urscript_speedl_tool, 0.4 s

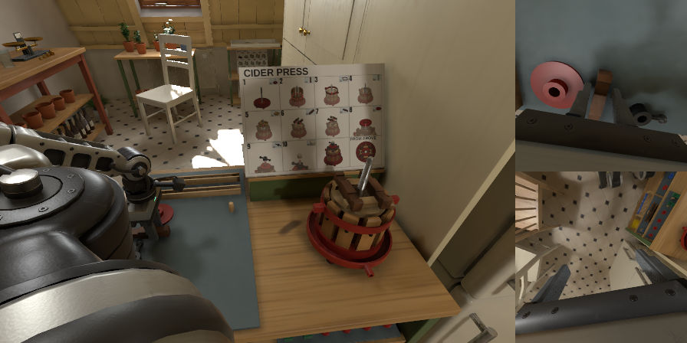R 433 109 -105, 0 100 0, -62 0 78, 110. L -267 506 426, 0 100 0, 10 0 -100, 34. Base. Head 52 37. Camera 538, 0 60 80, 100 0 0

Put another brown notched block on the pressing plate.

speedl(in_tool([0.000, 0.000, 0.000, 0.00, 0.00, 0.00]), a=5) # right
rq_move(0) # right
speedl(in_tool([-0.001, 0.000, 0.001, 0.00, 0.00, 0.00]), a=5) # left
rq_move(255) # left
set_base([0.000, 0.000, 0.000])
set_head([0.00, 0.00])
